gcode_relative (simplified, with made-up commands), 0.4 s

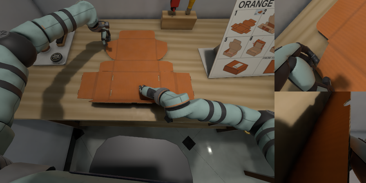R 417 -18 11, 61 -10 -78, 19 98 3, 60, tips 11 -12 102, 13 85 105, 5 36 63. L 681 226 14, -31 -13 -94, -95 4 31, 24, tips 15 -13 90, 14 -62 91, 5 -37 63. Base. Head 5 52. Camera 184 8 497, 41 5 -91, 9 -100 -2

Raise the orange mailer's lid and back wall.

T1 G91 G1 X0.0 Y0.0 Z0.0 A0.0 B0.0 C0.0 S44.8
T1 M100 (thumb) -1.2 -1.2 -0.1
T2 G91 G1 X-8.5 Y-2.6 Z41.0 A-1.2 B1.6 C-0.9 S20.9
T2 M100 (index) -0.2 -2.7 1.2
